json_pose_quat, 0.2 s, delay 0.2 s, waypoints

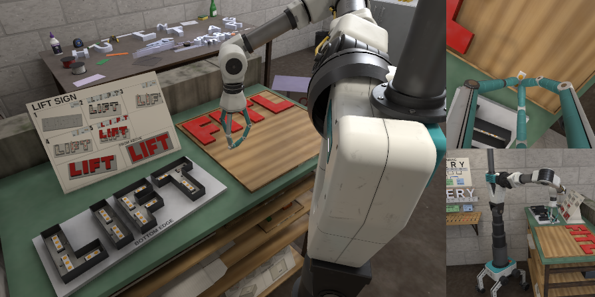R 303 -447 940, 0 0 -100, -82 57 0, 4, tips 0 -11 199, 5 5 197, -5 5 197. Base. Camera 98 352 1549, 23 -76 -60, -96 -27 -3
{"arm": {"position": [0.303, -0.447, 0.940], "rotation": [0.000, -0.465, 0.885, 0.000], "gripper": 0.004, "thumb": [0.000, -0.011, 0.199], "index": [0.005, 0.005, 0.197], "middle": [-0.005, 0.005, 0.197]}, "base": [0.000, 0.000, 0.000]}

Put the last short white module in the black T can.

{"arm": {"position": [0.359, -0.411, 0.939], "rotation": [0.000, -0.469, 0.883, 0.001], "gripper": 0.000, "thumb": [0.000, -0.004, 0.197], "index": [0.001, 0.001, 0.196], "middle": [0.000, 0.000, 0.195]}}
